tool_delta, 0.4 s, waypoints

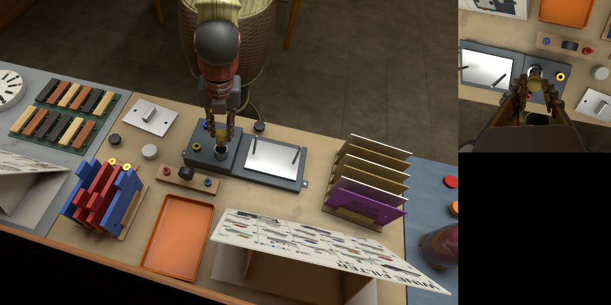R -12 609 418, 1 100 -1, -100 1 1, 28. Base. Camera 785, 1 87 50, 100 -2 0

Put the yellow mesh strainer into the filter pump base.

R500501515499500500498 B500500500
